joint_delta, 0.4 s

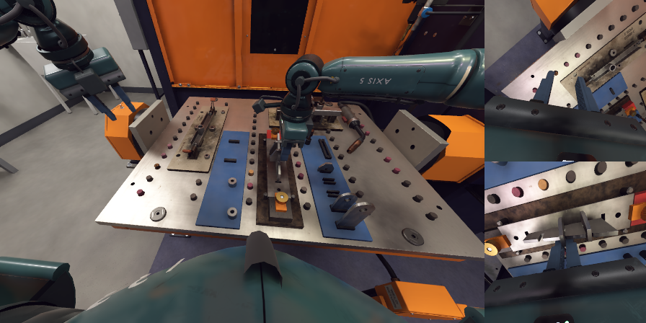R joints 108 27 -104 97 -74 82 -22, 457 -81 71, 0 1 -100, 100 -1 0, 6. L joints 108 68 -82 105 -86 99 -101, 457 341 186, 27 0 -96, 63 -76 18, 38. Torso joints 251. Base. Head 5 45. Camera 110 7 381, 70 6 -71, 9 -100 0

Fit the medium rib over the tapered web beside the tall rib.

R500497483503498483500494 B500500500 E499500
